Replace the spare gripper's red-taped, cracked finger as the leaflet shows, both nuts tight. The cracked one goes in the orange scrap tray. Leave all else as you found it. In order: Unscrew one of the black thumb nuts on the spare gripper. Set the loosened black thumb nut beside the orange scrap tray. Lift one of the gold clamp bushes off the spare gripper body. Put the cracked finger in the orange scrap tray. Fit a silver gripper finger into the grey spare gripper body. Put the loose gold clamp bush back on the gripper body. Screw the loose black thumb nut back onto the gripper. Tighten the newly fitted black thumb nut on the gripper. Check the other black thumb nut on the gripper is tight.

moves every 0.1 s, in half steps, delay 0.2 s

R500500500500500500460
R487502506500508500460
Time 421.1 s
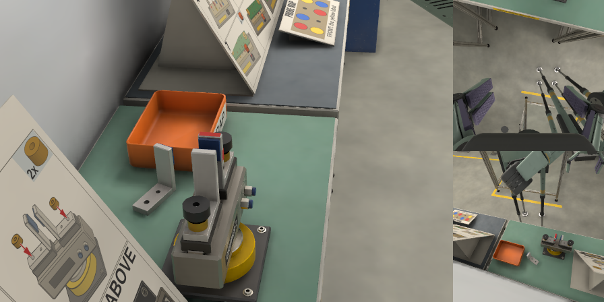C533 R566562367500600500498500600120e527544436

R469506516500522500460
R445512529500542500460
R428516538500560500460
R421516541500574500460
R424516540500578500460
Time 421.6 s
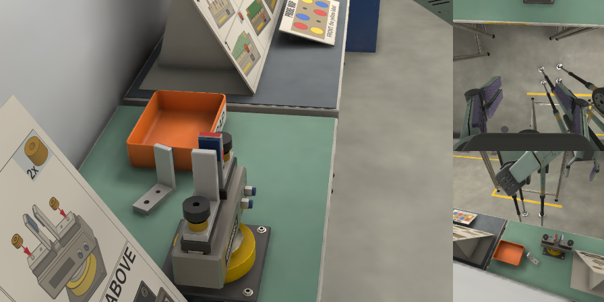C533 R558564371500600500520500598092e526545442

R428514536500578500460
R430514535500578500465
R434514535502578500500e505504547
R436512535502580500500e500510540
R435512533500578500500
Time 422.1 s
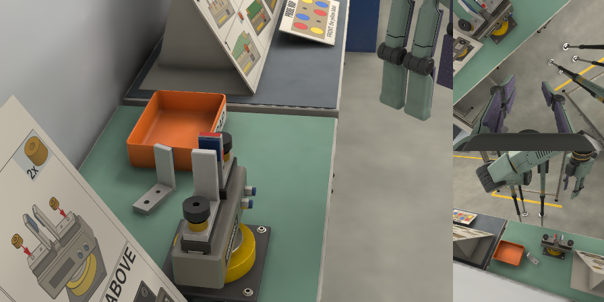C533 R538568381500600500580500560046e528544462

R435512533500578502500e514494542
R437514533500578502500e504510531
R435514533502580500500e504510529
R430516535500582500500
R428514536500580502500e508502527
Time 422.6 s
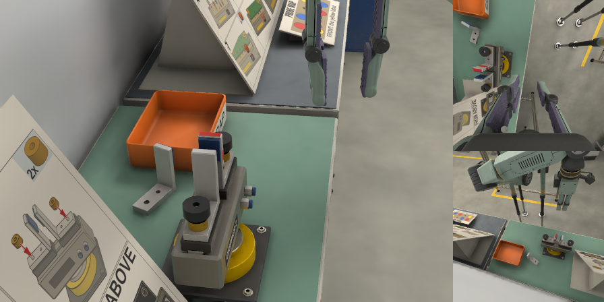C533 R521572390500600500600500492034e529545472

R424516540500578502500e497516522
R419518541500576500500e499512520
R426516540502566500500
R441510532502548502500
R463506519500526502500
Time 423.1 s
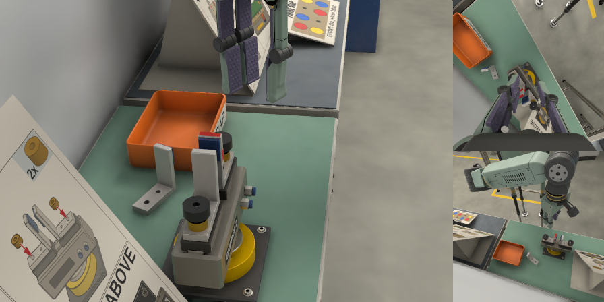C533 R501576400501600500569499428034e530548479

R485504508500510502500
hold
hold
R500504498500500500500
R494522499
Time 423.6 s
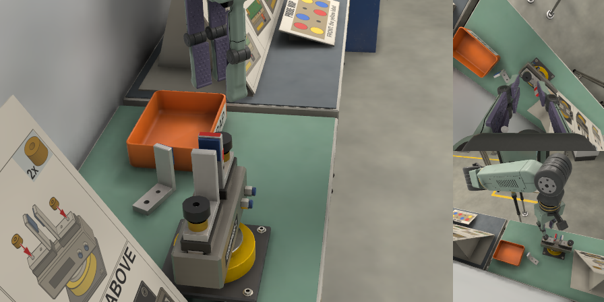C533 R494577404500600500556500417034e531547480

R490544499
R490556499
R494554499
R498548500
R500542500
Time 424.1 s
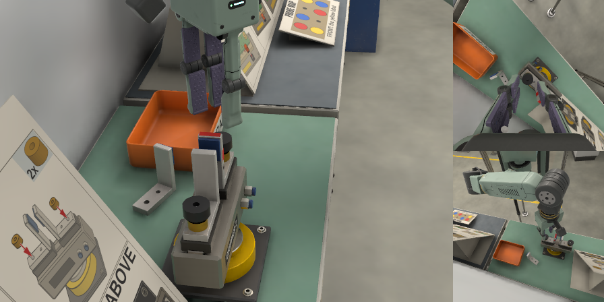C533 R493586403500600500556500417034e530550482

R500530500
R500520500
R500510500
hold
hold
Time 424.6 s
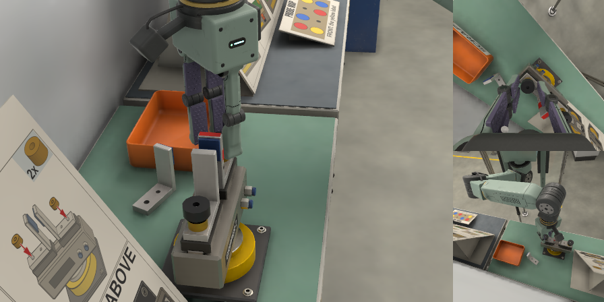C533 R493595403500600500556500417034e528554484

hold
R500500500500500500466
hold
hold
hold
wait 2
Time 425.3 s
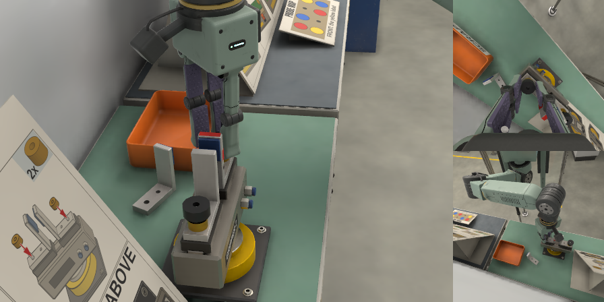C533 R492595404500600500556500417025e528555484

hold
hold
R500500500500478500500
R500500500500436500500
R500500500500404500500
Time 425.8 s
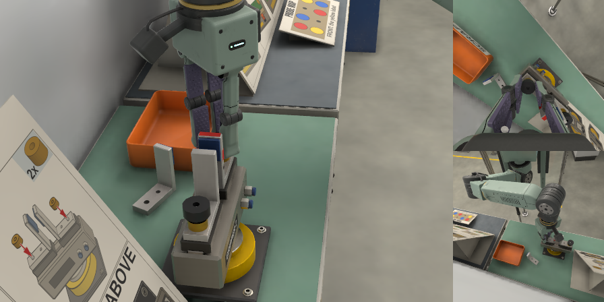C533 R492595404500600500556500417024e528555484

R500500500500396500500
R500500500500394500500
R500500500500392500500e492516499
R500500500500394500500e498506500
R500500500500394500500e500502500
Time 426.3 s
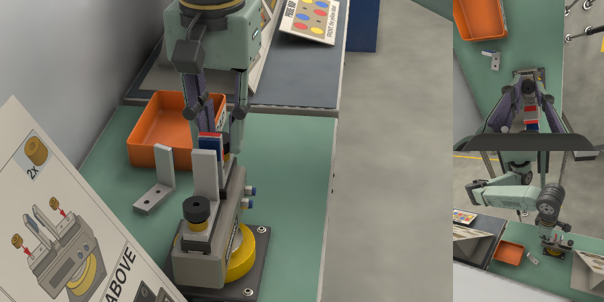C533 R493595404500600500598500481024e524562484

R500500500500394500500e500500500
R500500500500394500500e498504500
R498500500500394500500e502498502
R498500500500392500500
R498500500500394500500e502496500
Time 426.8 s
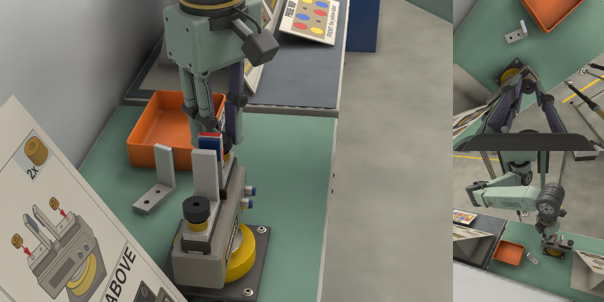C533 R493595404500600500571500570024e524563484

R498500500500394500500e502496500
R498500500500394500500e500498500
R498500498500394500500e500498500
R500500498500396500500
R500500498500392500500
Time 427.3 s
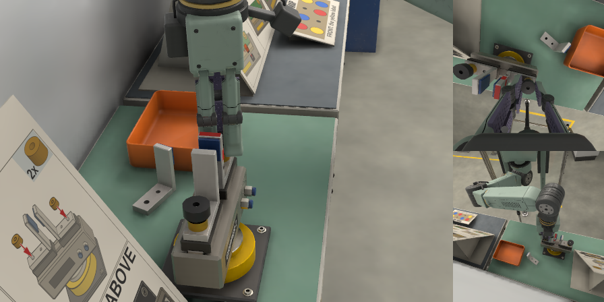C533 R492595404500600500481500598024e524563484

R500500498500414500500
R500500498500458500500
hold
hold
R500500498500502500510
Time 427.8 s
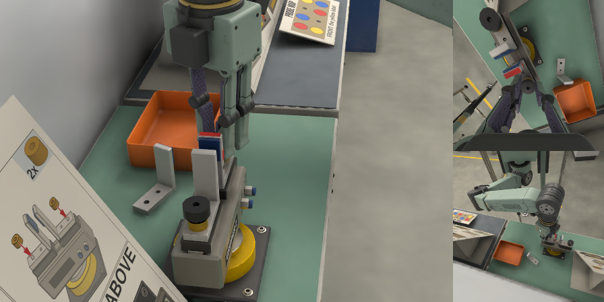C533 R492595404500600500419500558024e522567483

R500500498500502500508
hold
hold
R500500502500508500500
R500500500500544500500
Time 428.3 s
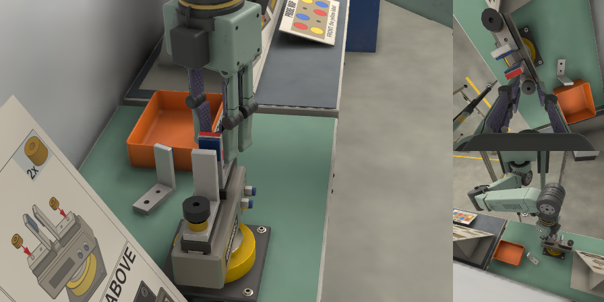C533 R492595404500600500419500558032e522567482

R500500500500586500500
R502500500500606500500e519464509
R500500502500610500500
R500498500498612500500
R500498500498612500500
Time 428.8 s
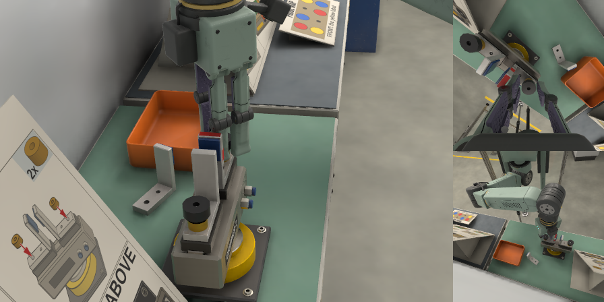C533 R492595404500600501458499591032e524562483

R502500500500612500500
R500500500500612500500e508484499
R500500500500610500500e504494501
R500500500500612500500e498502500
R502500500500612500500e502498500
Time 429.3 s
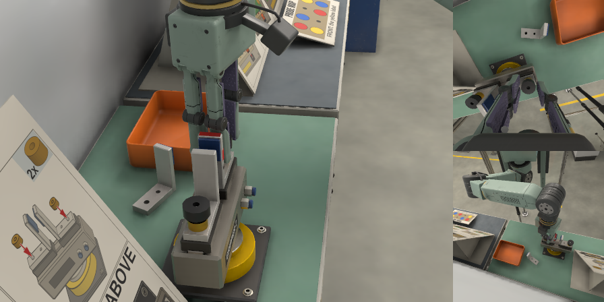C533 R493595404500600500555500584032e528554484

R500500498500610500500e500502500
R500500500500612500500e496506499
R500498500500612500500e498502500
R500500500500610500500e500502502
R500500500500610500500e502498500
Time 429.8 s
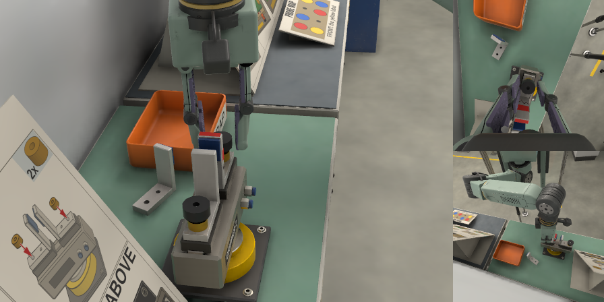C533 R493595404500600500600500496032e528555484

R498500498500612500500e500500500
R498500500500612500500e502496500
R500500500500610500500e500500500
R500500500500610500500e502498500
R500500500500610500500e496506499
